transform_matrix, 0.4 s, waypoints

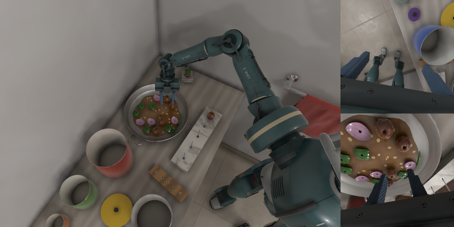R 240 -613 95, 17 37 -91, -90 44 1, 42. L 480 -11 302, 0 0 -100, 0 -100 0, 110. Base. Camera 474 -89 1083, -20 -41 -89, -91 42 1
right matrix: -0.406 -0.897 0.174 0.240 -0.819 0.442 0.367 -0.613 -0.406 0.006 -0.914 0.095; gripper: 0.042
left matrix: 1.000 0.001 -0.001 0.480 0.001 -1.000 0.000 -0.011 -0.001 0.000 -1.000 0.302; gripper: 0.110
base: 0.000 0.000 0.000

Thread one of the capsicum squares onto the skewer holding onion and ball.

right matrix: -0.713 -0.624 0.321 0.305 -0.571 0.781 0.252 -0.656 -0.408 -0.003 -0.913 0.084
